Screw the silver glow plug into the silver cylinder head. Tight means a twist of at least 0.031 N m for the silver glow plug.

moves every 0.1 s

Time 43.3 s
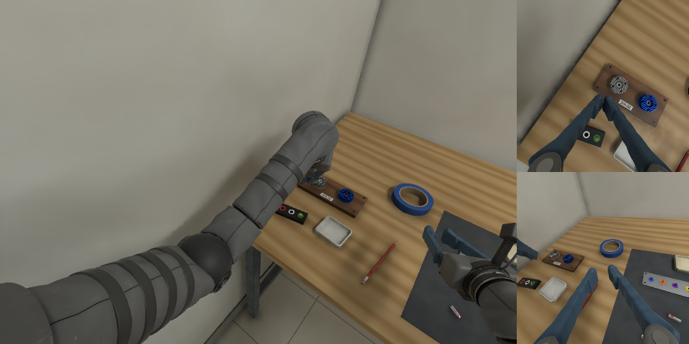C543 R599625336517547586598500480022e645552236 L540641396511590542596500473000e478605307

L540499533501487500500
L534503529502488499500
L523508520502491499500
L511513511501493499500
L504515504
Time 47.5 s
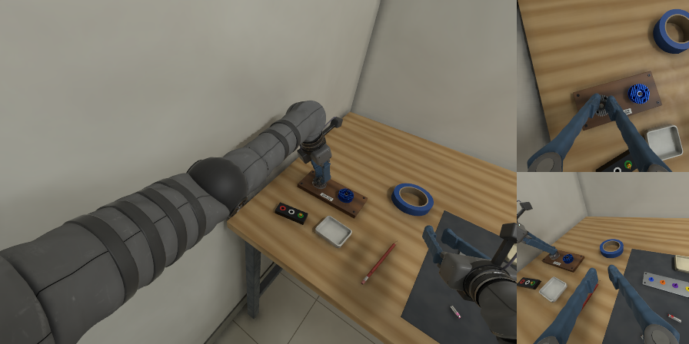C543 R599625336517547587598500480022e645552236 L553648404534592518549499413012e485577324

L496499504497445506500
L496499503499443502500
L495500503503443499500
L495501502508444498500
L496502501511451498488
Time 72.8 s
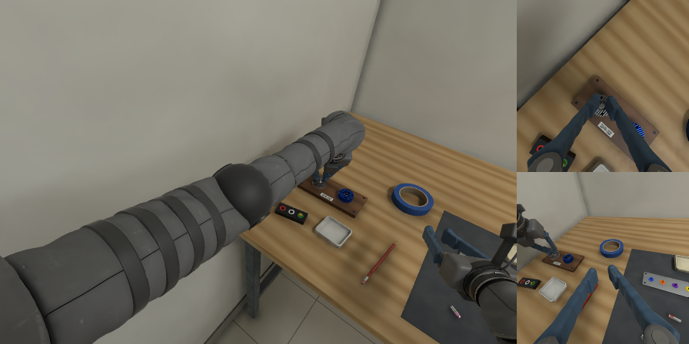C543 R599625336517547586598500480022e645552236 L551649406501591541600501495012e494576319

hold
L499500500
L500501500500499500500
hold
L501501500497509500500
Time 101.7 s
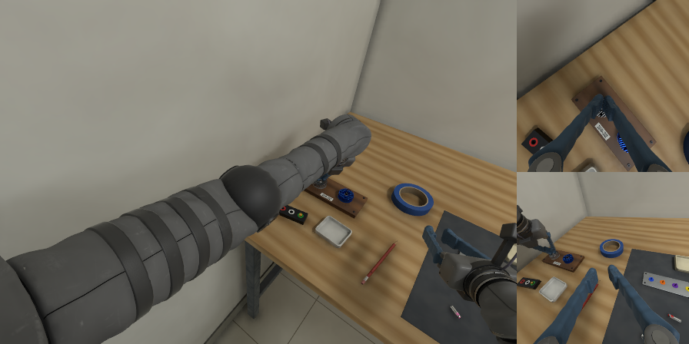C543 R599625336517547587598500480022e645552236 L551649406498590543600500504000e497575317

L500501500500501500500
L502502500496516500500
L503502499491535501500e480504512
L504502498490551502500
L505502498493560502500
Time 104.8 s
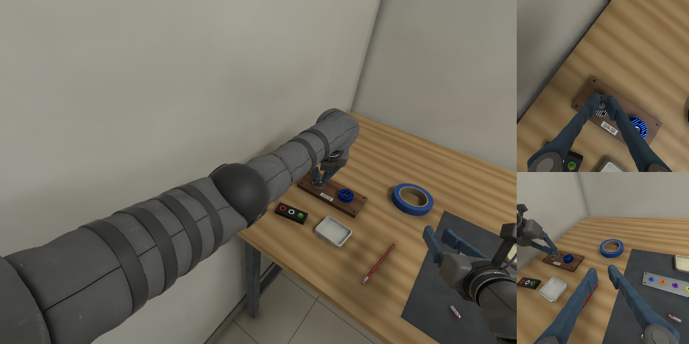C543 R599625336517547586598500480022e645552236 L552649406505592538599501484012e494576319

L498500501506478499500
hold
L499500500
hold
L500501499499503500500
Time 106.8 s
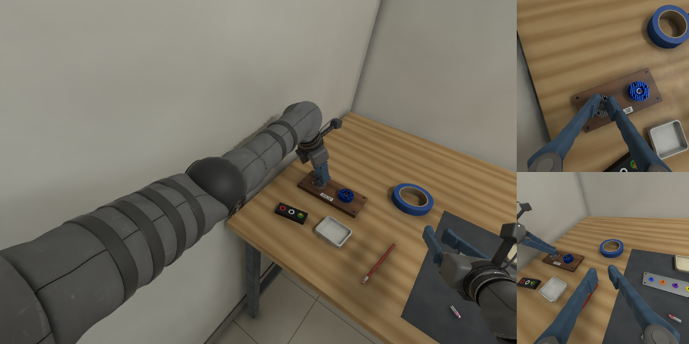C543 R599625336517547587598500480022e645552236 L553649404538591516540499408012e483577324

L498500503494451509500
L497499504496441506500
L496500503499436503500
L495500503505435500500
L495501502510437498488
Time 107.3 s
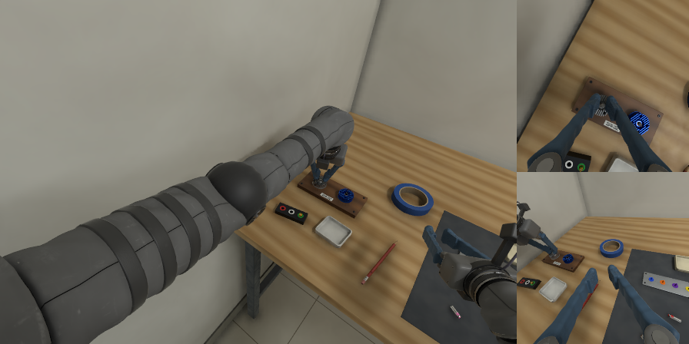C543 R599625336517547586598500480022e645552236 L552649405510593534596501471012e492576320

L496501501510452498500
hold
L499500501503489499500
hold
L501501500497513501500
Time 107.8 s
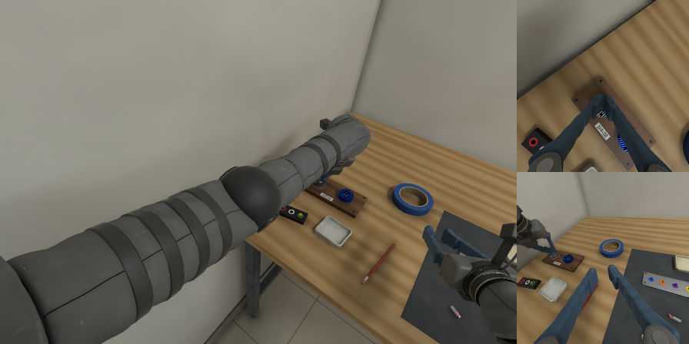C543 R599625336517547587598500480022e645552236 L551649406499590543600500503000e497575317

L503502500492533502500e482503511
L504502499490550502500e479498515
L505502498493559501500e478498515
L505501497497563500500
L505500496502562497500
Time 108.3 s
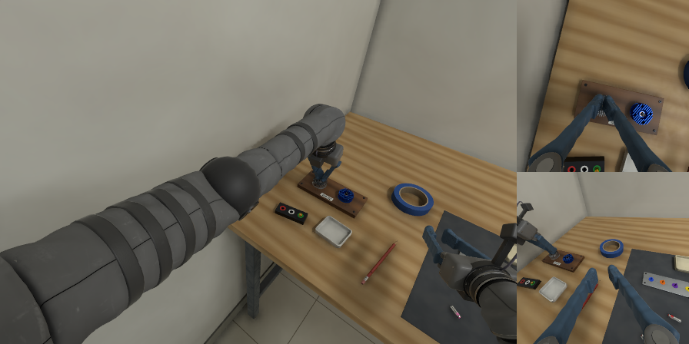C543 R599625336517547587598500480022e645552236 L553649405523594525575499434000e489575322

L504499496506560493500
L503499496506549492510
L502499498504530494506
hold
L501499499501504499500
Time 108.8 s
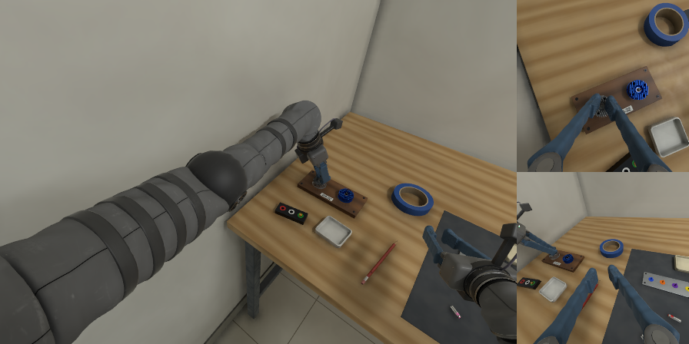C543 R599625336517547587598500480022e645552236 L554649404541590513532500405012e484575325

hold
hold
L500500502499490502500
L498501503496472506500
L498500503494455509500
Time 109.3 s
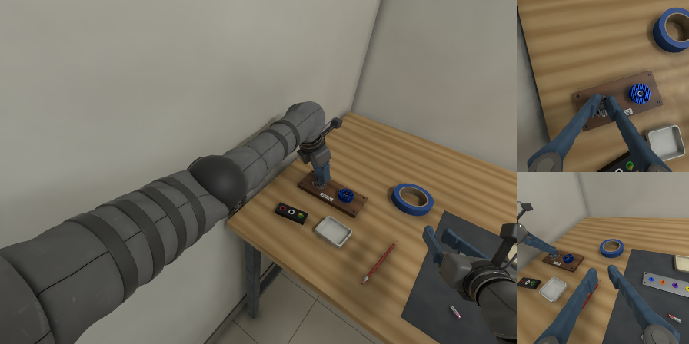C543 R599625336517547587598500480022e645552236 L553649404535592518548499412012e484577325

L497499503495443507500
L496499504498436504500
L495500504503435500500
L495501503509436498500
L495501501511447498488
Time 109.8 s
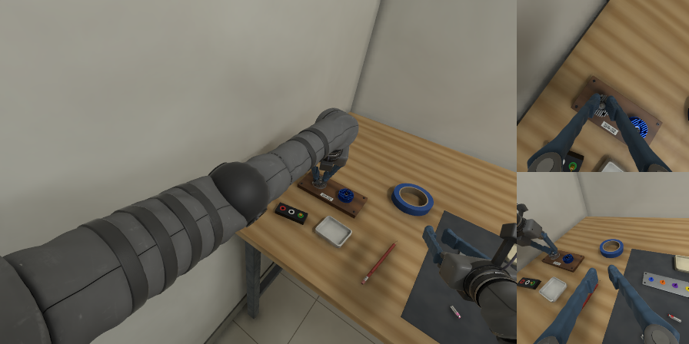C543 R599625336517547586598500480022e645552236 L552649406506593538599501483012e492576320

L497500500508467499500
L499500500
hold
hold
L500501500
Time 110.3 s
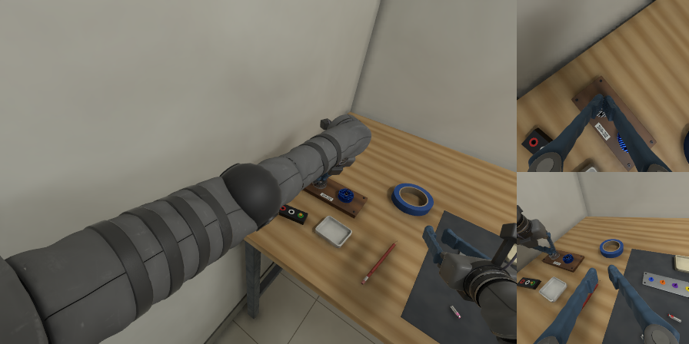C543 R599625336517547587598500480022e645552236 L551649406498590543600500504000e497574317

L501501500498509500500
L503502500494527501500
L504502499490545501500
L505502498492557502500
L505502497496562501500
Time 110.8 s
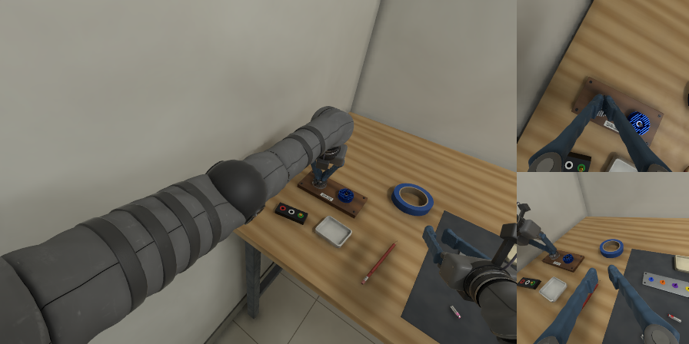C543 R599625336517547587598500480022e645552236 L552649405515594530589500454000e492576321

L505501496501562498500
L504500496504561494500
L503499496506554491500
L502499497505536493500
hold
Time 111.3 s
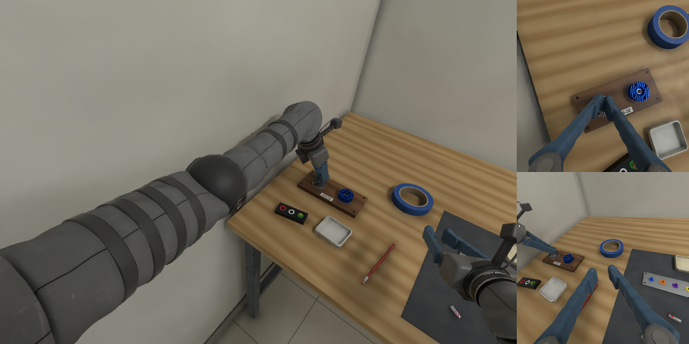C543 R599625336517547587598500480022e645552236 L553649404540590514534500406000e484576325

hold
hold
hold
L501500500500500500510
L501500500500500500506
hold
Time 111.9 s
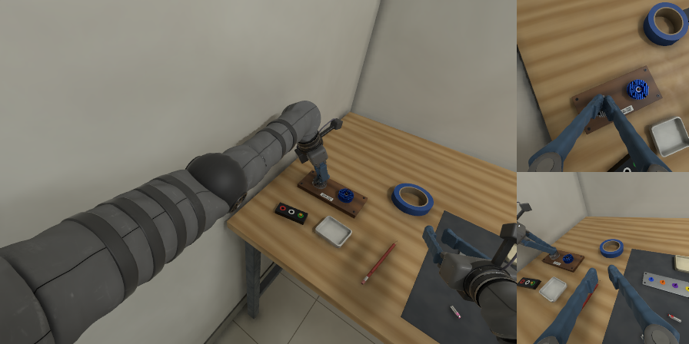C543 R599625336517547587598500480022e645552236 L554649404541590514531500405000e484576325

hold
L500499500500499500500
L499499501498486503500
L497500503496468507500
L497500503494452508500
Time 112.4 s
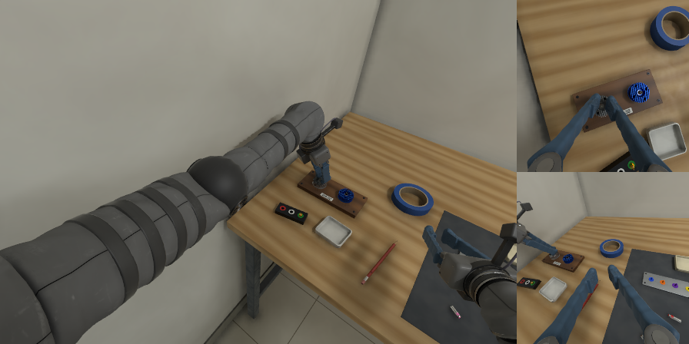C543 R599625336517547587598500480022e645552236 L553649404536592517544499410012e485577324

L497499504496441506500
L496499504499436503500
L495500503504435500500
L495501502509437498488
L496502501510451498500
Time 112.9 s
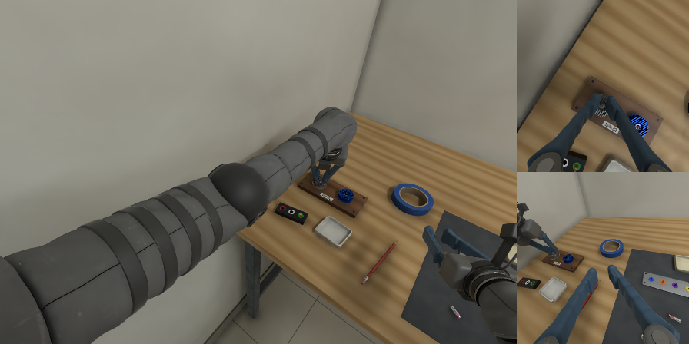C543 R599625336517547586598500480022e645552236 L552649406507593536598501478012e493576319

L498501501507471498500
hold
L499501500501496500500
L501501500498511501500
L503502500493531501500e482504510
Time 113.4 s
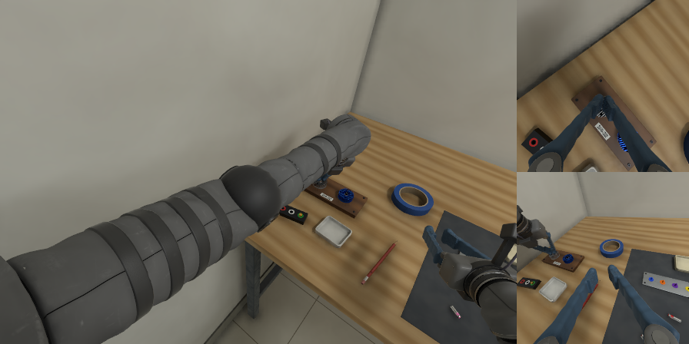C543 R599625336517547587598500480022e645552236 L551649406499591542600500501000e496575317

L504502499490549502500
L505502498492559502500
L505502497497563501500
L505501496502563497500
L504499496505561493500
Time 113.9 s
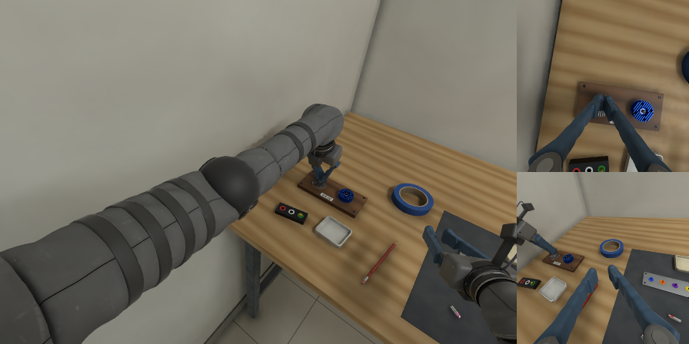C543 R599625336517547587598500480022e645552236 L553649405524594524570500429000e488576323

L503499496506551491510
L502499497504532493506
hold
L501499499501505499500
hold
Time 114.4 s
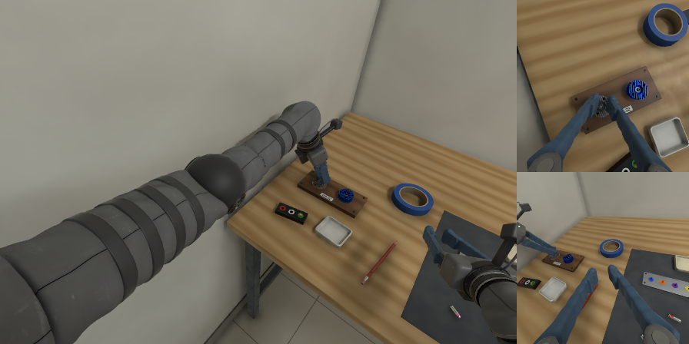C543 R599625336517547587598500480022e645552236 L554649404541590513531500405013e483576325

L500500501
L500500501499491502500
L499500502496473506500
L498500503495457509500
L497499504495444507500
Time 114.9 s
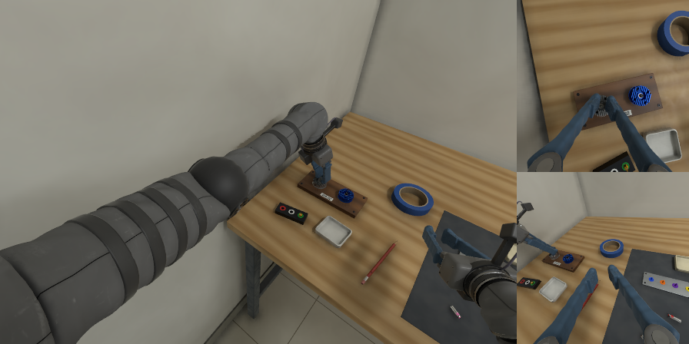C543 R599625336517547587598500480022e645552236 L553649404532593519553499415012e485577324

L495499504497437504500
L495500504502435500500
L495501502508436499500
L496501501511446498488
L498501500509465499500
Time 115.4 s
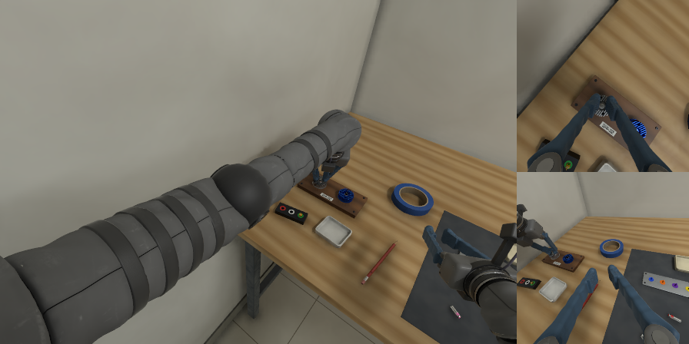C543 R599625336517547586598500480022e645552236 L551649406504592539599501489012e494576318

L499500501505483499500
L499500501
hold
hold
L501501500498507500500
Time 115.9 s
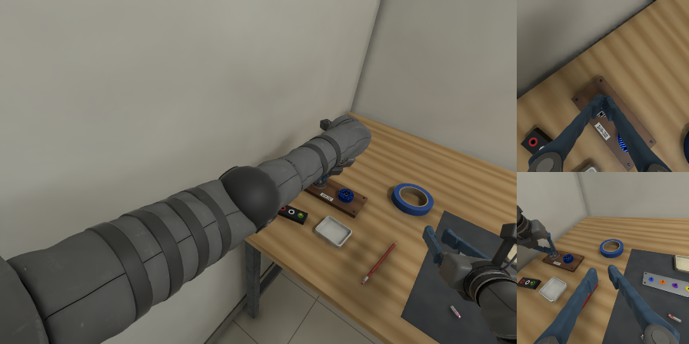C543 R599625336517547587598500480022e645552236 L551649406498590543600500504000e496576317

L502502500494525501500
L504502500490544502500
L505502499491557502500
L505502498495562501500
L505501497500563498500
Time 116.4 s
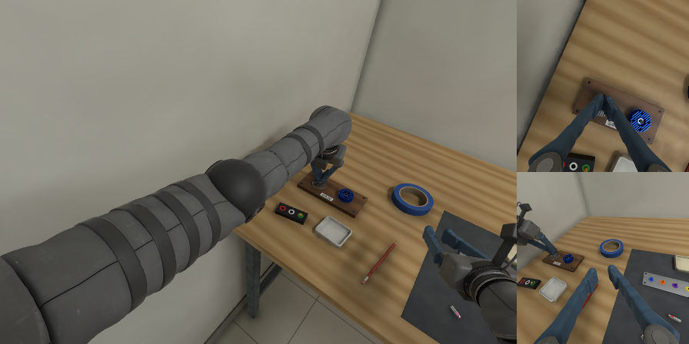C543 R599625336517547587598500480022e645552236 L552649405517594529585500448000e491575321

L504500496504562494500
L504499496506556491510
L503499497505538492506
hold
L501499500502507498500
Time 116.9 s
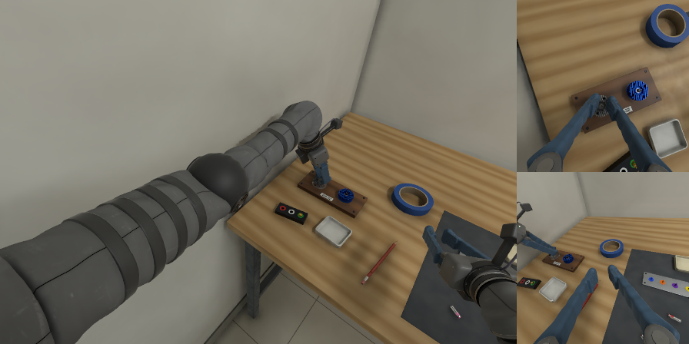C543 R599625336517547587598500480022e645552236 L554649404540591514533499406012e484576325

L500500501500498501500
L499499502498480504500
L498499503495462508500
L497500503495447508500
L496499504497439505500
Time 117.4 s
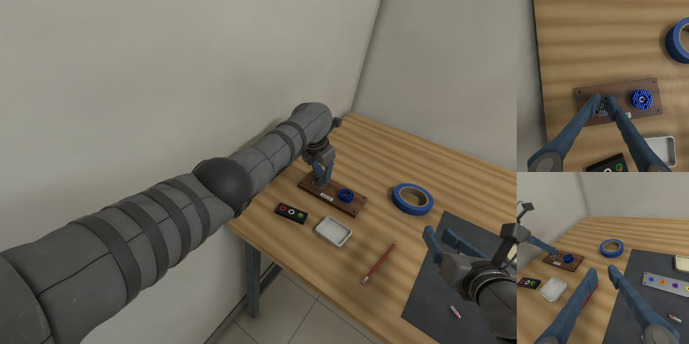C543 R599625336517547587598500480022e645552236 L553649405528594521562499422012e487576323

L495500504501435502500
L495501503506436499500
L496501502510441498488
L497501500509458498500
hold
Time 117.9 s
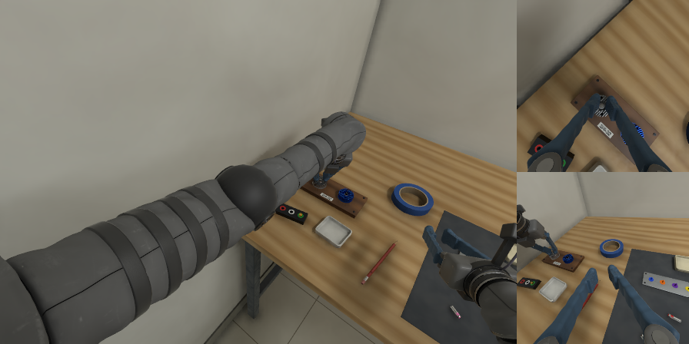C543 R599625336517547587598500480022e645552236 L551649406501591541600500496011e496575317

hold
hold
L500501500
L500501500499503500500
L502502500495519501500e486507507
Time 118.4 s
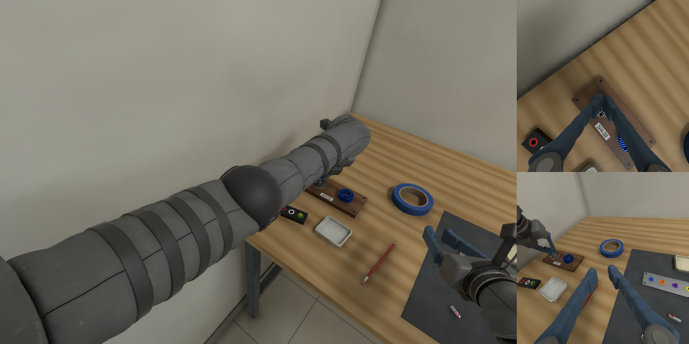C543 R599625336517547587598500480022e645552236 L551649406499590543600500503000e497575317

L503502499491538501500e481501513
L505502499491554502500
L505502498494561501500
L505501497499563499500
L504500496503562495500
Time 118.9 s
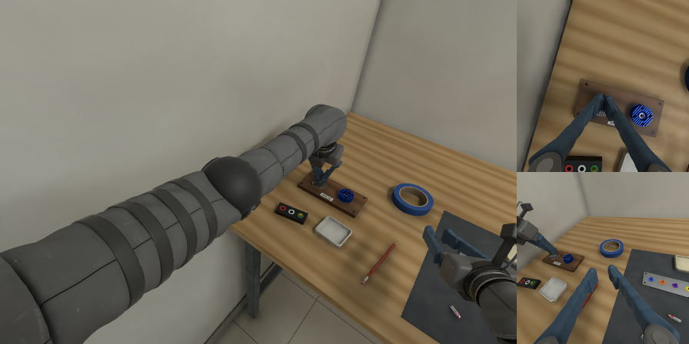C543 R599625336517547587598500480022e645552236 L553649405521594526578499437000e489575322

L504499496506559492500
L503499497506544492500
L502499498
hold
hold
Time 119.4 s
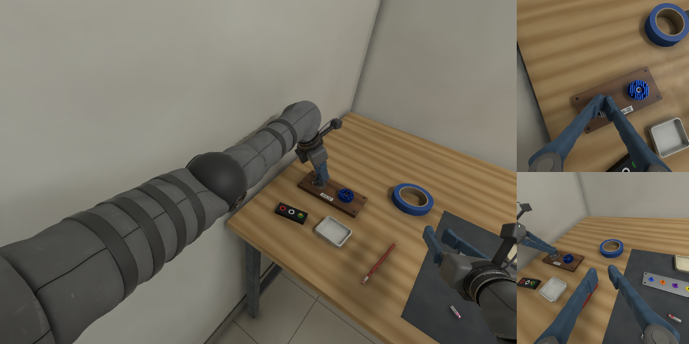C543 R599625336517547587598500480022e645552236 L553649404540590514532500405000e484576325

hold
hold
L501500500500500500510
L501500500500500500506
hold
hold
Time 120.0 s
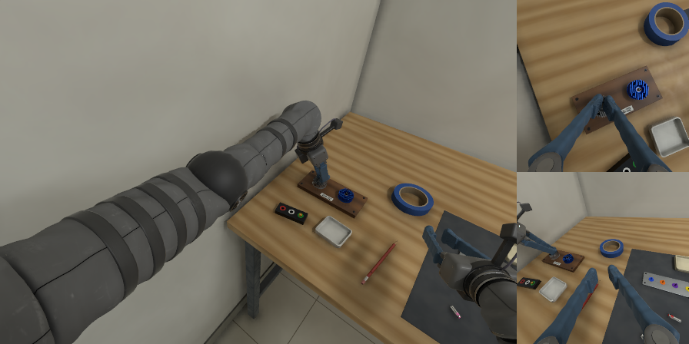C543 R599625336517547587598500480022e645552236 L554649404540590513531500405013e484575325

hold
hold
L499500501499493501500
L498500502497476505500
L497500503495459508500
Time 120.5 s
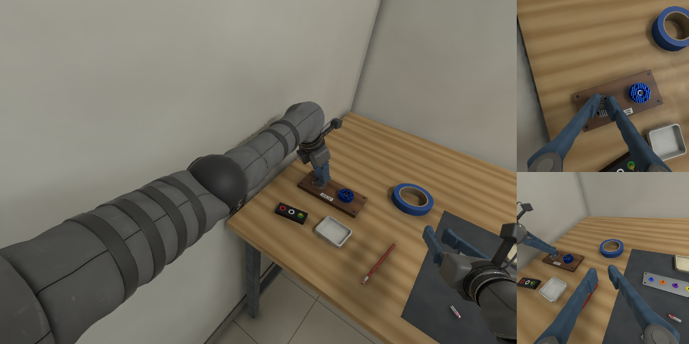C543 R599625336517547587598500480022e645552236 L553649404535592517546499411012e484576325

L497499503495445507500
L496499504497438505500
L496500503502435501500
L495500503508436499500
L495501501511444498488
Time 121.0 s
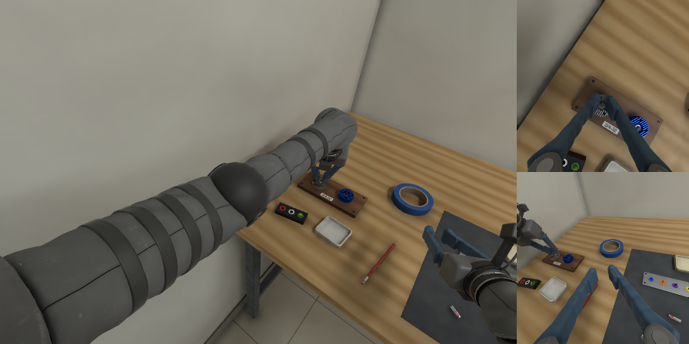C543 R599625336517547586598500480022e645552236 L552649406507593537598501480012e492576320

L497500501509463498500
L499500500505481499500
hold
hold
L500501500
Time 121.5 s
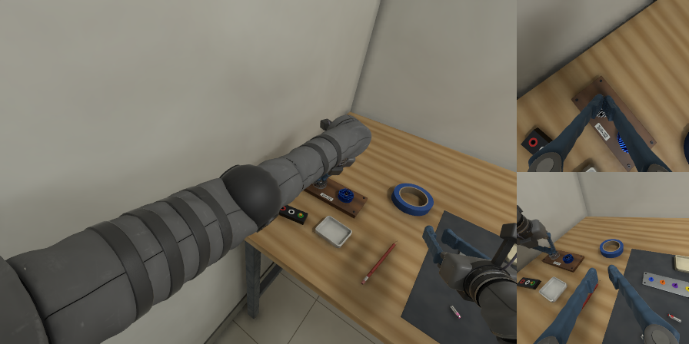C543 R599625336517547587598500480022e645552236 L551649406498590543600500504000e497575317

L501501500498506500500
L502502499494524501500
L504502499490542501500
L505502498491555502500
L505502497495561501500
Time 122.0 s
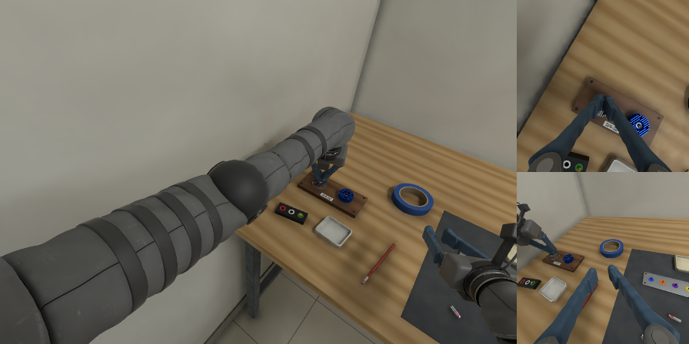C543 R599625336517547587598500480022e645552236 L552649405514594531590500457000e492575320

L504501496500562499500
L504500496504561495500
L503499496506557492510
L502499497505540492506
L502499498
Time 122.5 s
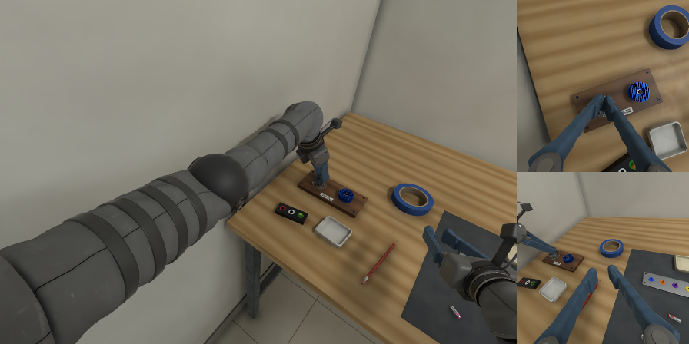C543 R599625336517547587598500480022e645552236 L554649404540591514534499406006e485576325

hold
L500499501501499501500
L499500502498481504500
L497500503495462508500
L497500503494446508500
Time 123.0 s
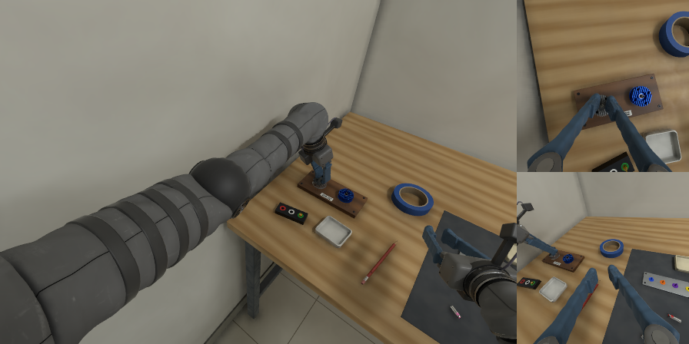C543 R599625336517547587598500480022e645552236 L553649404531593519555499417012e485577324

L497499504496438505500
L495500504501435502500
L495501503507436499500
L495501502510440498488
L497501500509458498500
